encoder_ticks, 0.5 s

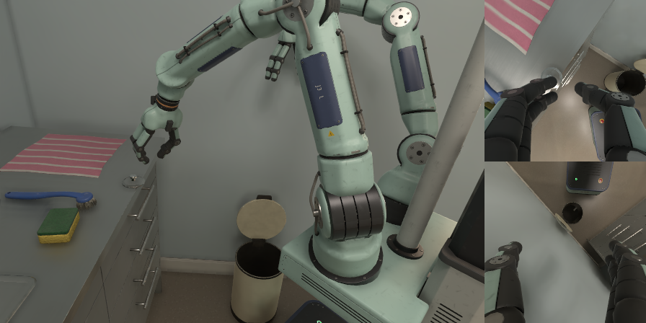R joints -10 24 7 66 -61 116 -114, 599 -231 1206, 0 0 -100, 0 100 0, 152, tips 0 -92 177, 15 90 178, -15 90 178. L joints -42 27 -60 106 -3 40 54, 626 344 1010, 34 8 -94, -11 -99 -12, 31, tips 0 29 177, 15 -24 178, -15 -26 178. Torso joints 470. Camera -138 784 1442, 60 -66 -46, -71 -70 9
1939,2326,2125,2802,1355,3372,755,152,0,-92,177,15,90,178,-15,90,178,1566,2359,1365,3252,2013,2502,2666,31,0,29,177,15,-24,178,-15,-26,178,470

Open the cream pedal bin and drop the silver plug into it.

1938,2326,2125,2803,1354,3372,755,152,0,-92,177,15,90,178,-15,90,178,1671,2395,1408,3191,2049,2511,2628,42,0,33,176,15,-31,178,-15,-32,178,470
